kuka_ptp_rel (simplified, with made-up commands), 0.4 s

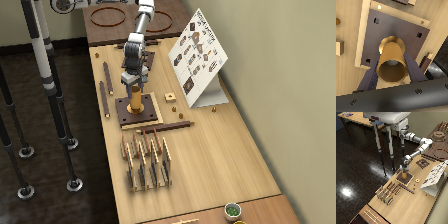R joints -2 90 98 116 94 82 125, 488 -367 120, 0 -1 -100, -86 -51 1, 50. Torso joints 658. Base. Camera 298 -1649 1275, 18 69 -70, 97 -23 2

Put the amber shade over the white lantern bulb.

PTP_REL {A1 0.36, A2 -0.13, A3 0.11, A4 -0.26, A5 0.06, A6 -0.04, A7 -0.12}
GRIP(44.2)
